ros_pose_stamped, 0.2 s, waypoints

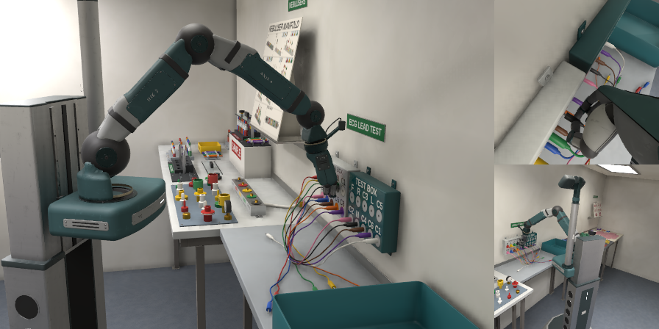R 573 323 188, 0 67 -74, 32 -70 -63, 0, tips 17 36 106, 19 56 108, 7 45 63. Base. Camera 653 -1091 575, -21 95 -22, 98 22 0
pose: {position: {x: 0.5733, y: 0.3226, z: 0.1882}, orientation: {x: -0.921, y: -0.151, z: -0.060, w: 0.354}}
gripper: {position: 0.0000}
thumb: {thumb_x: 0.0166, thumb_y: 0.0363, thumb_z: 0.1058}
index: {index_x: 0.0185, index_y: 0.0559, index_z: 0.1082}
middle: {middle_x: 0.0067, middle_y: 0.0447, middle_z: 0.0625}
base: {forward: 0.0000, left: 0.0000, turn_left: 0.000}

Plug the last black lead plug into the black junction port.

pose: {position: {x: 0.5806, y: 0.3274, z: 0.1891}, orientation: {x: -0.921, y: -0.150, z: -0.062, w: 0.353}}
thumb: {thumb_x: 0.0207, thumb_y: 0.0536, thumb_z: 0.0958}
index: {index_x: 0.0226, index_y: 0.0386, index_z: 0.0960}
middle: {middle_x: 0.0066, middle_y: 0.0448, middle_z: 0.0624}
base: {forward: 0.0002, left: 0.0000, turn_left: 0.000}
